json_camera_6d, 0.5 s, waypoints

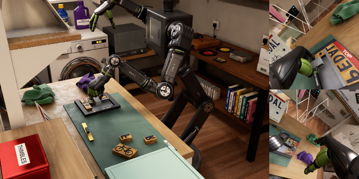R -165 -327 1549, 2 90 44, -94 17 -30, 96, tips 15 -12 123, 21 106 124, 4 106 125, -13 107 122, -28 104 102. L -199 48 1523, 0 90 43, 88 -21 43, 14, tips 15 -27 124, 15 -67 125, 6 -45 62, -10 -42 56, -22 -42 51. Base. Camera 788, -2 -90 -44
{"right": {"position": [-0.165, -0.327, 1.549], "rotation": [0.344, 0.412, -0.844, -0.939, 0.170, -0.300], "gripper": 0.096, "thumb": [0.015, -0.012, 0.123], "index": [0.021, 0.106, 0.124], "middle": [0.004, 0.106, 0.125], "ring": [-0.013, 0.107, 0.122], "little": [-0.028, 0.104, 0.102]}, "left": {"position": [-0.199, 0.048, 1.523], "rotation": [-0.481, -0.374, 0.793, 0.876, -0.209, 0.434], "gripper": 0.014, "thumb": [0.015, -0.027, 0.124], "index": [0.015, -0.067, 0.125], "middle": [0.006, -0.045, 0.062], "ring": [-0.010, -0.042, 0.056], "little": [-0.022, -0.042, 0.051]}, "base": [0.000, 0.000, 0.000]}

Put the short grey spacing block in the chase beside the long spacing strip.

{"right": {"position": [-0.165, -0.326, 1.549], "rotation": [0.344, 0.411, -0.844, -0.939, 0.169, -0.300], "gripper": 0.096, "thumb": [0.015, -0.012, 0.123], "index": [0.021, 0.106, 0.124], "middle": [0.004, 0.106, 0.125], "ring": [-0.013, 0.107, 0.122], "little": [-0.028, 0.104, 0.102]}, "left": {"position": [-0.200, 0.046, 1.540], "rotation": [-0.479, -0.376, 0.793, 0.878, -0.210, 0.431], "gripper": 0.000, "thumb": [0.016, -0.043, 0.120], "index": [0.017, -0.052, 0.120], "middle": [0.006, -0.045, 0.062], "ring": [-0.011, -0.042, 0.056], "little": [-0.021, -0.041, 0.051]}, "base": [0.000, 0.000, 0.000]}
